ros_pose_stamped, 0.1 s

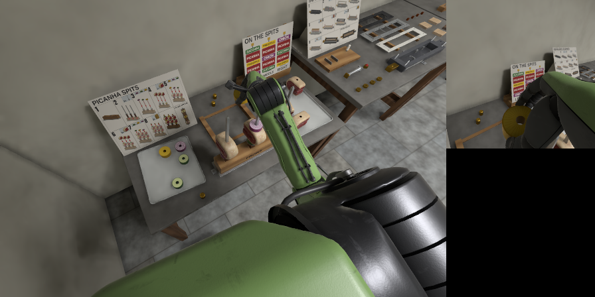R 534 -278 413, 42 17 -89, 67 -72 18, 48, tips 15 16 124, 24 79 125, 7 80 125, -10 42 56. Base. Camera 111 -27 894, 46 -20 -87, -40 -92 0
pose: {position: {x: 0.5336, y: -0.2780, z: 0.4131}, orientation: {x: 0.898, y: 0.375, z: 0.232, w: 0.002}}
gripper: {position: 0.0482}
thumb: {thumb_x: 0.0152, thumb_y: 0.0161, thumb_z: 0.1241}
index: {index_x: 0.0238, index_y: 0.0787, index_z: 0.1252}
middle: {middle_x: 0.0066, middle_y: 0.0799, middle_z: 0.1251}
ring: {ring_x: -0.0101, ring_y: 0.0421, ring_z: 0.0558}
base: {forward: 0.0000, left: 0.0000, turn_left: 0.000}

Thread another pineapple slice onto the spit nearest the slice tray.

pose: {position: {x: 0.5207, y: -0.2712, z: 0.4160}, orientation: {x: 0.904, y: 0.359, z: 0.232, w: -0.013}}
gripper: {position: 0.0333}
thumb: {thumb_x: 0.0154, thumb_y: 0.0239, thumb_z: 0.1231}
index: {index_x: 0.0236, index_y: 0.0759, index_z: 0.1250}
middle: {middle_x: 0.0065, middle_y: 0.0743, middle_z: 0.1241}
ring: {ring_x: -0.0100, ring_y: 0.0422, ring_z: 0.0557}
